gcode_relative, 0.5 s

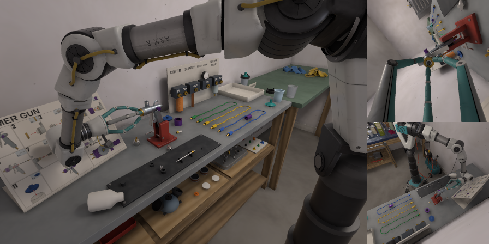R -258 -660 186, -83 56 0, -49 -73 -48, 28, tips 0 -21 200, 18 11 201, -16 10 200. Base. Camera 425 -301 530, -86 -21 -46, -22 97 -2

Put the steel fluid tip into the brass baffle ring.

G91 G1 X0.3 Y-0.4 Z0.0 A0.0 B0.0 C0.0 S26.0
M100 (index) -3.1 -1.8 -1.2
M100 (middle) -0.1 -1.7 -0.7
M100 (base) 0.1 -0.5 0.0
